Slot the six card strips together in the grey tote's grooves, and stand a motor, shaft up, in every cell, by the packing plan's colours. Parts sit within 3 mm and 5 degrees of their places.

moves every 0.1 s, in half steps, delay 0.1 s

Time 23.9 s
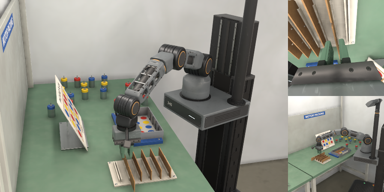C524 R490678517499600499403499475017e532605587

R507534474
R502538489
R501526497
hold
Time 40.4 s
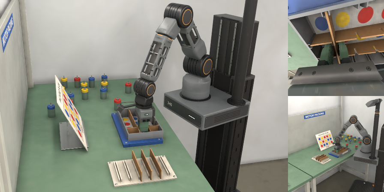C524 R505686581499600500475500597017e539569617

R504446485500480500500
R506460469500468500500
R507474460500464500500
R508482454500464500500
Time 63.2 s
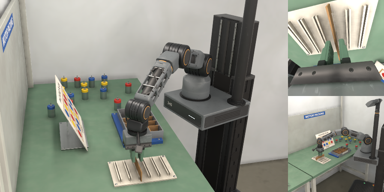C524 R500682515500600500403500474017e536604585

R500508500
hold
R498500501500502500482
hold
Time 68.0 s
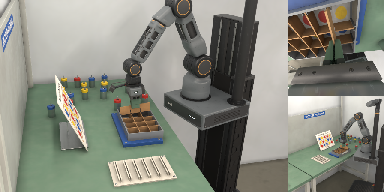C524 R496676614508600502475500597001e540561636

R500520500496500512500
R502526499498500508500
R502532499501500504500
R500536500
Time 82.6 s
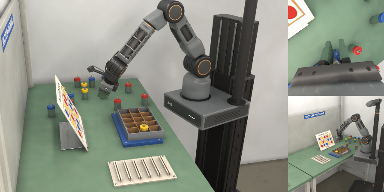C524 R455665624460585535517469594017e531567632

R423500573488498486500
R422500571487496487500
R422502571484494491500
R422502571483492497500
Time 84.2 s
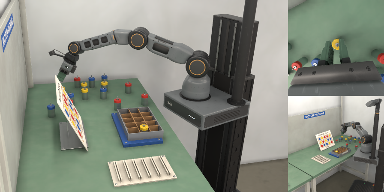C524 R392668680450587496492500600017e498606665

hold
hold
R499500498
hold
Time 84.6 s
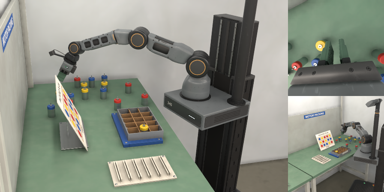C524 R392668679450587496492500600017e498606665

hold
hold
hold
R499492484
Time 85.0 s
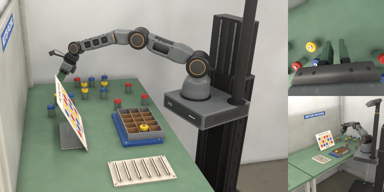C524 R392668679450587496492500600017e498606665

R498484465
R496488440
R494498427
R496514440
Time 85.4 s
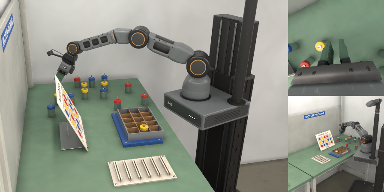C524 R392666670450586496492500600017e498604661

R499520462
R501516483
hold
hold
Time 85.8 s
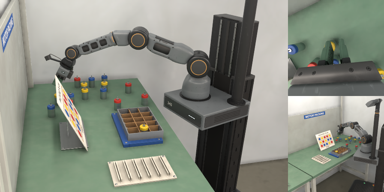C524 R392669662450587497493500600017e497604657

hold
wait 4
R502506477
R501516458
R501528466
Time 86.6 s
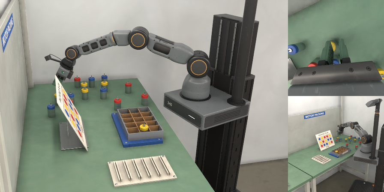C524 R392669662450587496493500600017e498604656

R503538486
R501524497
hold
R500500500
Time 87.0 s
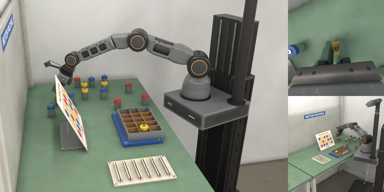C524 R392675656450587496493500600017e497606654

R500500500500498500483
hold
R500500500
hold
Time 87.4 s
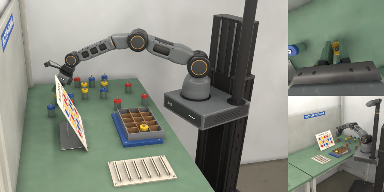C524 R392675656450587496492500600017e497606654

hold
hold
hold
hold
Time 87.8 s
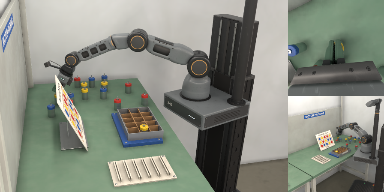C524 R392675656450587496492500600002e497606654

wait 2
R500470500
R502440499500502500500
R512414492501504502500
R527408479500506500500
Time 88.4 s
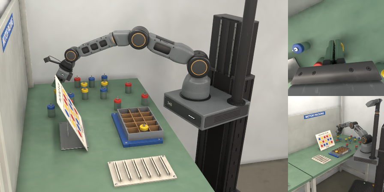C524 R392667656450587497493500600002e498603654

R549424462500508500500
R569450449500508500500
R580474440500508500500
R583490437500508500500
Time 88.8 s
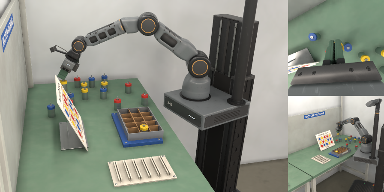C524 R402654648449586499497500600002e508585650

R587498435499508498500
R587498435499508498500
R585498436500508500500
R587500435500508500500
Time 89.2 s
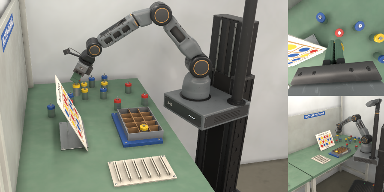C524 R424652633449586503505500600002e521572644

R587500435499508498500
R587500435499508498500
R585498436500508500500
R585498436502508499500
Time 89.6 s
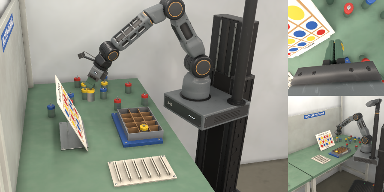C524 R443653619450586505511500599002e533564639

R587500435501508497500
R585500433499508498500
R585500436500508500500
R585500436500508500500
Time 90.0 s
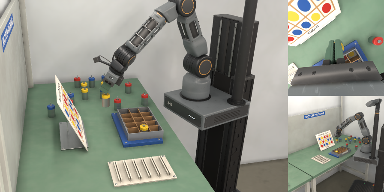C524 R462653605450586509517500599002e544560635

R587500435500508500500
R587502435499508498500
R582514438499508498500
R570528446500508500500
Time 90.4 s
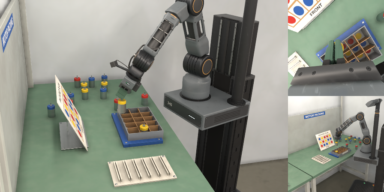C524 R481653591451586511523500597002e552558632

R546542464502506499500
R521546484
R507530496499502498500
hold
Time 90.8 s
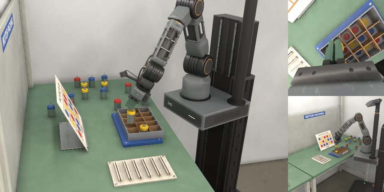C524 R490662585451586514526500596002e551560626

hold
hold
R500510500
R500524500
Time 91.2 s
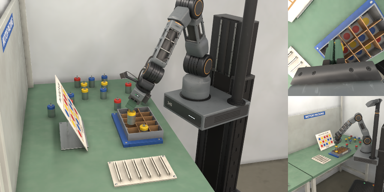C524 R490662585452587513527500596002e551560625

R500534500
R501538502
R501538502
R500536500
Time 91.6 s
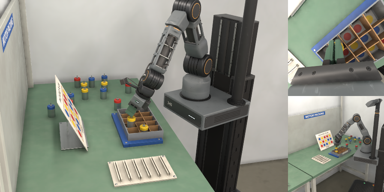C524 R490670585452586513527500596002e548563621

R502524499
R500514500500498500516
R501506502
R500502500500500500500
